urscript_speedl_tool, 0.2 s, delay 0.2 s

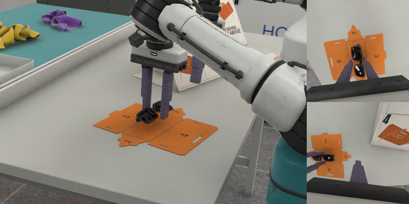R 142 438 1271, -9 98 -15, 65 17 74, 0. L 32 473 1113, 0 100 0, -85 0 53, 41. Base. Camera 515, 2 37 93, 100 -6 0

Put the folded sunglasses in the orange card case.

speedl(in_tool([0.000, 0.000, 0.000, 0.00, 0.00, 0.00]), a=5) # right
rq_move(255) # right
speedl(in_tool([0.001, 0.005, 0.047, 0.00, 0.00, 0.00]), a=5) # left
rq_move(181) # left
set_base([0.000, 0.000, 0.00])
